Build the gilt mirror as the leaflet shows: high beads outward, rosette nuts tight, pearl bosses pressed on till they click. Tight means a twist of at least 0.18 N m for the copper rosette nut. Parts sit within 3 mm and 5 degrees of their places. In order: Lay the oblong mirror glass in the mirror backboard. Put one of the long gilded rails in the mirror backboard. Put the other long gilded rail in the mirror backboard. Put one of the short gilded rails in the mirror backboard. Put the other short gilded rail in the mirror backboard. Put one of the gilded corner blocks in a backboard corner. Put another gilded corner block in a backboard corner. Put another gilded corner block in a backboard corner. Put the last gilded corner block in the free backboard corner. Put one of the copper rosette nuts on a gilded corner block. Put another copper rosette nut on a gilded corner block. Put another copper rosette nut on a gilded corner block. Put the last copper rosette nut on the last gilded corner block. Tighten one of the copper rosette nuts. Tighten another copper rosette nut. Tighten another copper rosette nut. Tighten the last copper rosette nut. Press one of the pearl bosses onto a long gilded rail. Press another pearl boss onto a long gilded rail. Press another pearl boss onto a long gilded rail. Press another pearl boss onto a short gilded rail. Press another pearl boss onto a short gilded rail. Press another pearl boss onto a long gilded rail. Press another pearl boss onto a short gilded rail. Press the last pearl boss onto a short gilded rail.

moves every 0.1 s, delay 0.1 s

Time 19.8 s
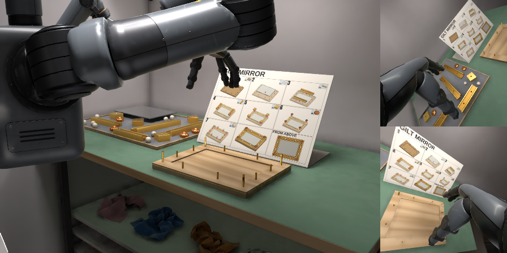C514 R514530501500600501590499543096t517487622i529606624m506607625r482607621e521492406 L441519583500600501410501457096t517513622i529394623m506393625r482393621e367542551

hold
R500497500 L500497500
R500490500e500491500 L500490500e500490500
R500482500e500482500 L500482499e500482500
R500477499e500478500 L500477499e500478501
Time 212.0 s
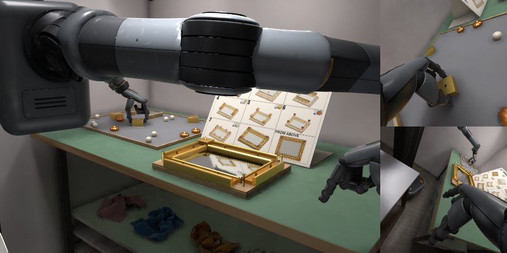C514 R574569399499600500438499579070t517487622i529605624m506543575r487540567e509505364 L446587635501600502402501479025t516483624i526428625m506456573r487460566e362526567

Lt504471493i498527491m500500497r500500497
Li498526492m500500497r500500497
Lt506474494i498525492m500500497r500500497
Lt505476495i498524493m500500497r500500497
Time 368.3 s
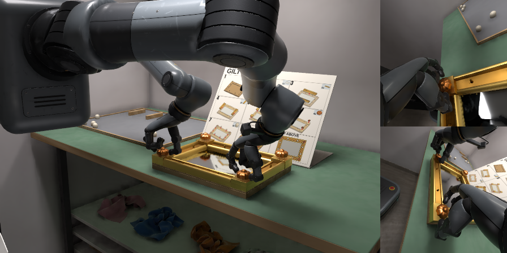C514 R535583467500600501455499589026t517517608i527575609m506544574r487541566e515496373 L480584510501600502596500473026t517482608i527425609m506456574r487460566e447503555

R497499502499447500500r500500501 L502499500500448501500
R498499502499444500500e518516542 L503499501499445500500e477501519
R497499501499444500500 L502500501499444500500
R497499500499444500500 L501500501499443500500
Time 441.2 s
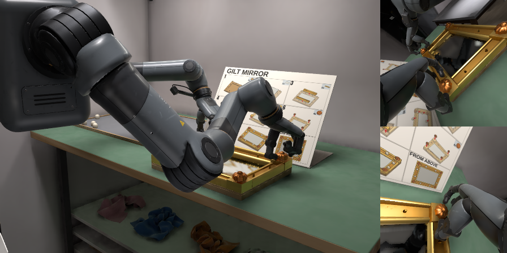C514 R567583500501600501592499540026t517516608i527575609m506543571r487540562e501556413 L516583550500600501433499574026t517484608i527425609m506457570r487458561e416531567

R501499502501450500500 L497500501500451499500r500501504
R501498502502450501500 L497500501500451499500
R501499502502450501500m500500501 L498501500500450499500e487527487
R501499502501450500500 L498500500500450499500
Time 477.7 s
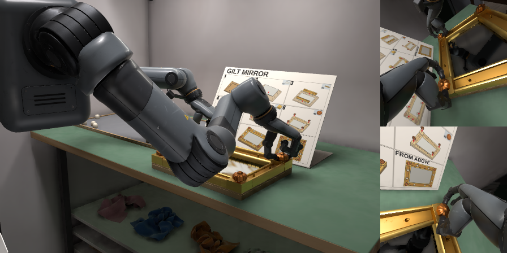C514 R566584500502600503600498504016t517524607i526569609m506545563r486543556e504554415 L515584550501600500410501544017t518476608i526431609m506455563r486458557e405531570

R500500500499511500500
R500500500
hold
hold
R500500500500507500500
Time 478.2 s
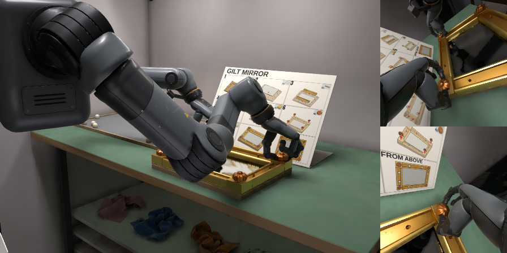C514 R566584500502600502600498491016t517524607i526569609m506545563r486543556e503554419 L515584550501600500410501544017t518476608i526431609m506455563r486458557e405531570

R499500500500515500500
R499501500500518500500
R499501500500517500500
R499500500500517500500
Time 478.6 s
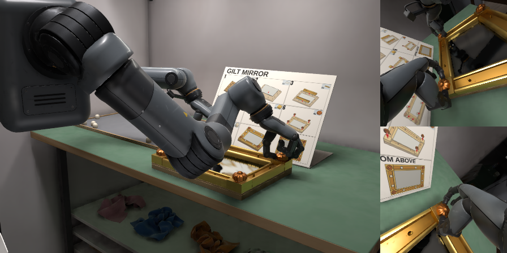C514 R566585500502600502596498473016t517524607i526569609m506545563r486543556e502554425 L515584550501600500410501543017t518476608i526431609m506455563r486458557e405531570

R499500500500516500500
R499500500500510500500
Rt501508498i499492497r500500501
Rt501509497i499491496
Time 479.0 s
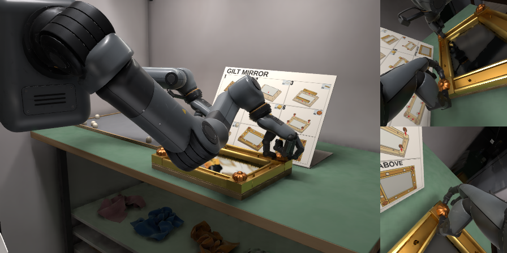C514 R566585500502600501588499453016t517524607i526569609m506545563r486543556e501553431 L515584550501600500410501543017t518476608i526431609m506455563r486458557e405531570

Rt501511497i499489496
Rt501509498i499491497
R500500500t501503499i500497499
Rt500499500i500501500
Rt500498500i500501500
Rt500497500i500502500
Rt500497500i500502500
Rt500496500i500504500
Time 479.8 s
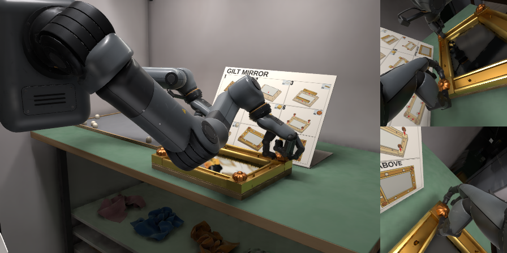C514 R566585500502600501588499453019t517522607i526571609m506545563r486543557e501553431 L515584550501600500410501543017t518476608i526431609m506455563r486458557e405531570

Rm500499502r500499502
Rm500499503
Rr500499502
R500500500500498501500
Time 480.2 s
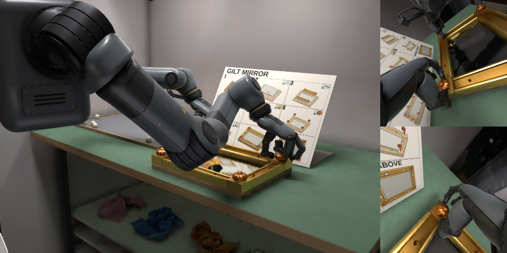C514 R566585500502600501588499453024t517519607i527575609m506544565r487542558e501553431 L515584550501600500410501543017t518476608i526431609m506455563r486458557e405531570

R501499500500490500500
R502499500500478500500m500500502r500500501e506502476
R502499500500464500500t501499500m500500505r500499504
R502499500500453500500m500500506r500499505
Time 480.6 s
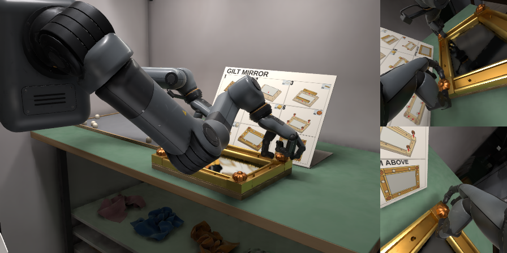C514 R566584500502600501595499468024t517519607i527575609m506544567r487542559e502553426 L515584550501600500410501543017t518476608i526431609m506455563r486458557e405531570

R502499500500448500500m500500505r500499505e510494452
R502499501501447500500m500500504r500500504
R502499501501447500500r500500502
R502499501501447500500r500500501 Lt498482493i499515494
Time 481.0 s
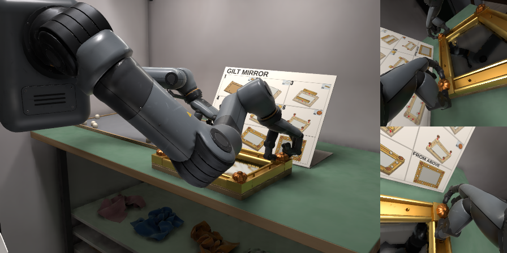C514 R567584500501600501591498542025t518518607i527575609m506543573r487540565e506551407 L515584550501600500410501543017t517476608i526431609m506455563r486458557e405531570

R502499502501448501500
R502500502501449501500
R501500502501450500500
R501499502501450500500
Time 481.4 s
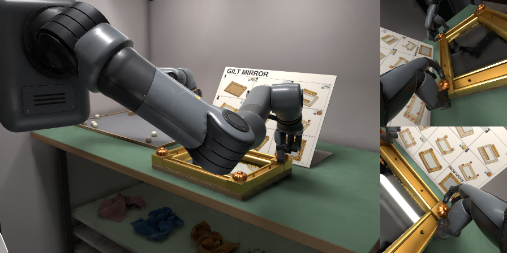C514 R567584501500600501533499594025t518518607i527575609m506543574r487540566e514541401 L515584549501600500410501543017t517476608i526431609m506455563r486458557e405531570

R501500503500449501500
R500501504500449501500
R498501503501465501500
R498500502500486501500
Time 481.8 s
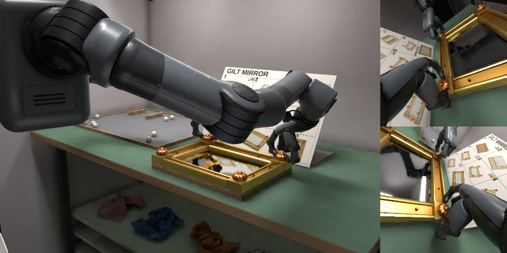C514 R567584502500600502453498588025t518518607i527575609m506543575r487540566e520530420 L515584549501600500410501543017t517476608i526431609m506455563r486458557e405531570

hold
hold
Rt500501500i500499500
Rt500507500i500493500
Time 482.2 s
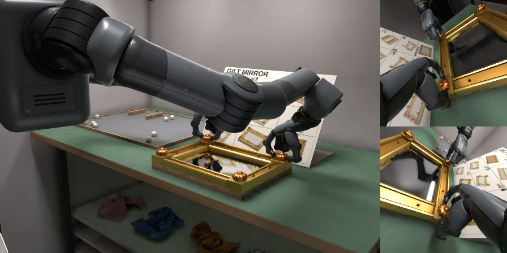C514 R567584502499600502448498585025t518518607i527575609m506543575r487540566e520530421 L515584549501600500410501543017t517476608i526431609m506455563r486458557e405531570

Rt500512500i499488500
hold
Rt500500499i500499499
Rt501506497i500493495m500500497r500500498
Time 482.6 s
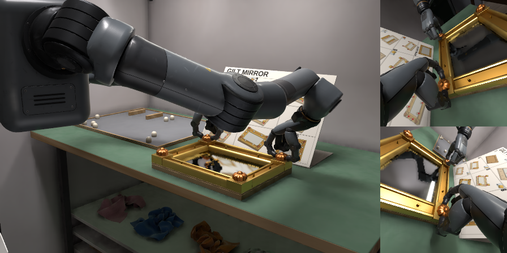C514 R567584502499600501448498585016t517524608i526569610m506543575r487540566e520530421 L515584549501600500410501543017t517476608i526431609m506455563r486458557e405531570

Rt502513495i499487492r500500497
Rt502514496i499486493m500500497
Rt502516495i499484493m500500497r500500497
Rt502516495m500500497r500500497
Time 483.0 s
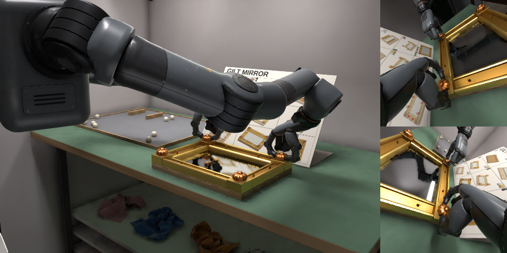C514 R567584502499600501448499585015t517524607i526568608m506544571r487540563e520530421 L515584549501600500410501543017t517476608i526431609m506455563r486458557e405531570

Rm500500497
Ri499484493m500500497r500500497
hold
Rm500500497r500501497
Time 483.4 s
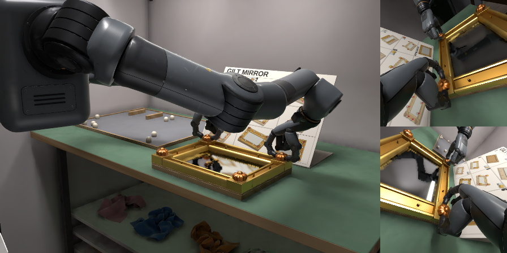C514 R567584502499600501448499585015t517525607i526568608m506544567r487541560e520530421 L515584549501600500410501543017t517476608i526431609m506455563r486458557e405531570

hold
hold
R501500500500507500500m500501498r500501499
R501500499500515501500
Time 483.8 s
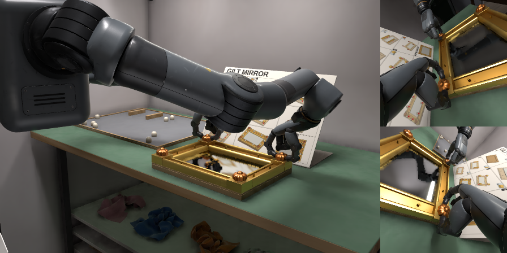C514 R567584502499600501449499586014t517525607i526568608m506544565r487541557e520530421 L515584549501600500410501543017t517476608i526431609m506455563r486458557e405531570

R501500499500518501500
R501500500500519500500
R501500500500519500500
R502500499501519500500
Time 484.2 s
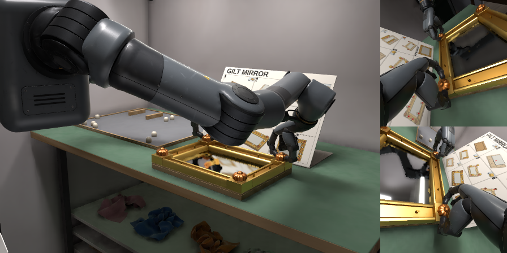C514 R567584501499600501475498597015t516525607i526568608m506545563r487542557e519533413 L515584549501600500410501543017t517476608i526431609m506455563r486458557e405531570

R502500499501519500500
R502500499500519500500
R502500499500519500500
R502500499500519500500
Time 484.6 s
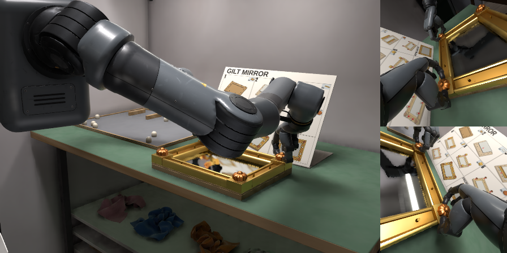C514 R567584501499600502507498600015t515525607i526568609m506545563r487542557e516537403 L515584549501600500410501543017t517476608i526431609m506455563r486458557e405531570

R502500499500519500500
R502500499500519500500t505516494i499483492
R502500499500519500500
R502500499500519500500
